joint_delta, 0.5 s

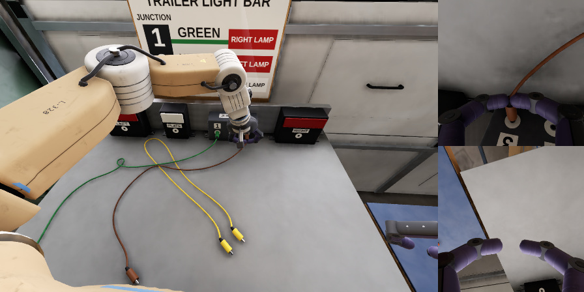R joints 132 37 -85 143 -83 31 109, 283 -222 180, 17 0 -99, 0 100 0, 20, tips 0 -18 130, 0 18 130. L joints 98 8 -101 64 -64 -2 72, 564 95 37, 34 -16 -93, -22 94 -25, 1, tips 0 7 130, 0 -10 130. Torso joints 407. Base. Head 21 45. Camera 107 28 478, 66 25 -71, 36 -93 0

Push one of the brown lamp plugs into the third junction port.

R498500498496499498495501t500500500i500500500 L501480487430509530460499t500488491i500519488 B500500500
